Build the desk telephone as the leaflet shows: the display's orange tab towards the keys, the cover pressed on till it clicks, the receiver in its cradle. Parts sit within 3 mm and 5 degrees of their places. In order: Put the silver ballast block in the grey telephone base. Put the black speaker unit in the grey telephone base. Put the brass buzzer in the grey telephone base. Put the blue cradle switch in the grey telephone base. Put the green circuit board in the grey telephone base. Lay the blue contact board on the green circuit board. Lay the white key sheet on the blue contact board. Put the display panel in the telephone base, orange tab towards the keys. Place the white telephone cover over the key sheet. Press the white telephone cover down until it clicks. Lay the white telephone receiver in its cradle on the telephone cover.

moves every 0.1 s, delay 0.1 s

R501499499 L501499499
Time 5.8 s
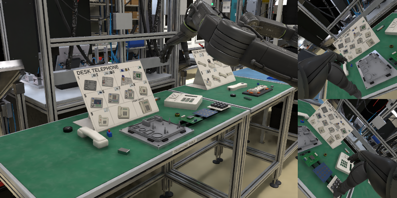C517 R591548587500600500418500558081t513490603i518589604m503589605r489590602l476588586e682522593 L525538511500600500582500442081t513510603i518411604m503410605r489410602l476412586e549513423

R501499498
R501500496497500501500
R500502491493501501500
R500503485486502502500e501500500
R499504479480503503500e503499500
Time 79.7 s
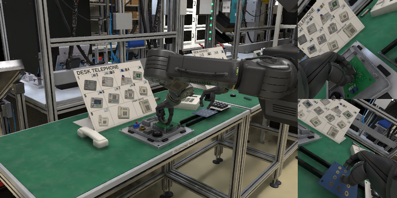C517 R572609590473596492429486569023t512521604i520557606m505557606r491534555l482533550e671544589 L518610539502600500573499432017t513475604i520446605m505446605r491464547l482465543e508535458

L501507500
L501508499
L500507499
L501505499
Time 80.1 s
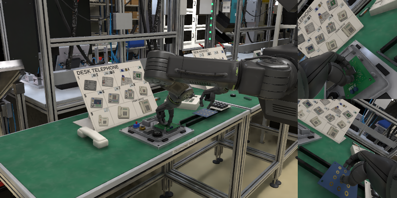C517 R572609590473596492429486569023t512521604i520557606m505557606r491534555l482533550e671544589 L518613540502600500573499431017t513475604i520446605m505446605r491464547l482465543e508536459

L501503499
hold
hold
hold
hold
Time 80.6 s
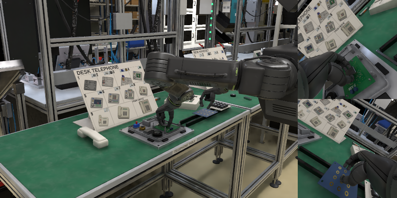C517 R572609590473596492429486569023t512521604i520557606m505557606r491534555l482533550e671544589 L518614540502600500573499431017t513475604i520446605m505446605r491464547l482465543e509537459

Lt501491498i499505499m500504499
L500498499t500501500i500501500m500501500
Li500499500m500499500
L500497498t500501500i500498500m500498500
L500495498t500501500i500498500m500498500
L501492498t500502500i500497500m500497500
L501488499t500505500i500495500m500495500r500502502l500502502
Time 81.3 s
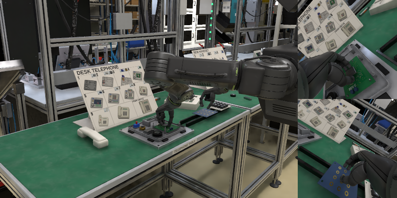C517 R572609590473596492429486569023t512521604i520557606m505557606r491534555l482533550e671544589 L518613539502600500573499431022t513478604i520443605m505443605r491464547l482465543e508536459

L501485499r500503503l500501502
L500484499r500501505l500502504e501487500
L500484499r500500503l500500503e501489500
L500487499r500500502l500500502
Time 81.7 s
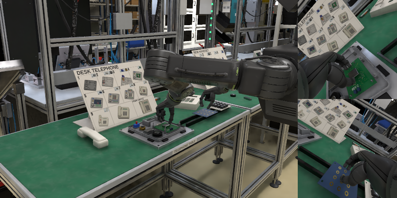C517 R572609590473596492429486569023t512521604i520557606m505557606r491534555l482533550e671544589 L518608539502600500573499431031t513482604i520439605m505439605r491466551l482467546e508533458

L500490499r500500502l500500501
L500493499l500500501
Lr500500502
Lr500500502l501500501
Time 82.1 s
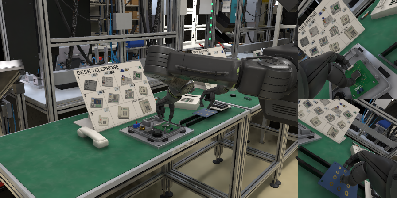C517 R572609590473596492429486569023t512521604i520557606m505557606r491534555l482533550e671544589 L518605539502600500573499431031t513483604i520439605m505438605r491466553l481466548e508531457

Ll501500501
hold
Lr500500501l500500501
Rt500499501i500503500m500501500
Rt500487502i500517500m500509500r500499504l500500501
Rt500468498i499535495m500525499r499508525l500500513 Ll500501501
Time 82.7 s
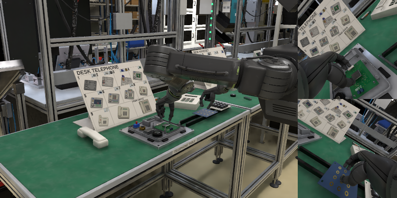C517 R572609590473596492429486569025t512520605i520558606m505558606r491534555l482533550e671544589 L518605540502600500573499431031t513483604i520439605m505438605r492466555l482466549e508531457

Rt499458490i498542489m499539493r496539541l497517534
Rt499461485i497535486m498542487r497570530l493552533
Rt500475486i498522487m498528488r499569508l491569509
Rt501488491m499514492r501543492l494555489
